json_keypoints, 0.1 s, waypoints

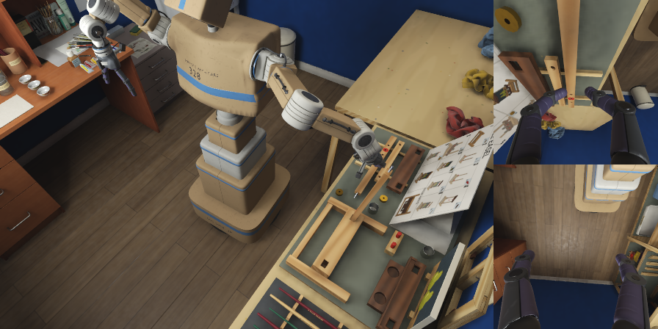R 337 -231 332, 0 0 -100, 0 100 0, 126, tips 0 -74 146, 0 74 147. L 8 671 98, -52 5 -85, 1 -100 -7, 28, tips 0 23 146, 0 -22 146. Base. Camera 871 766 1100, -48 -39 -79, -56 83 -6
{"right": {"points": [337.1, -231.0, 451.8, 337.0, -303.9, 331.7, 337.1, -157.8, 331.9], "thumb": [0.0, -74.4, 146.1], "index": [0.0, 73.6, 146.7]}, "left": {"points": [70.9, 664.7, 200.2, 8.5, 647.5, 96.4, 8.2, 694.9, 99.5], "thumb": [0.0, 22.6, 145.8], "index": [0.0, -21.6, 146.5]}, "base": [0.0, 0.0, 0.000]}

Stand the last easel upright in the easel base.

{"right": {"points": [337.0, -231.2, 451.8, 336.9, -304.0, 331.6, 337.1, -157.9, 331.9]}, "left": {"points": [47.3, 671.1, 174.0, -21.9, 651.4, 75.0, -19.3, 699.2, 75.3], "index": [0.0, -21.9, 146.6]}, "base": [0.1, -0.1, -0.001]}
